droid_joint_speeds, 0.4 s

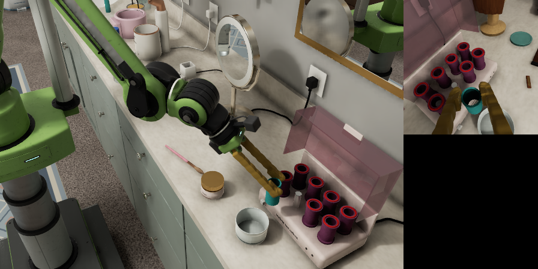R joints -40 28 140 5 44 -7, 663 547 150, 50 49 -71, 70 -71 0, 29. Torso joints 284. Camera 1092 135 758, -68 36 -63, 48 88 -1

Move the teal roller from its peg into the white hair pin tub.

[0.13, -0.04, 0.22, 0.13, 0.01, -0.19, 0.73, 0.000]
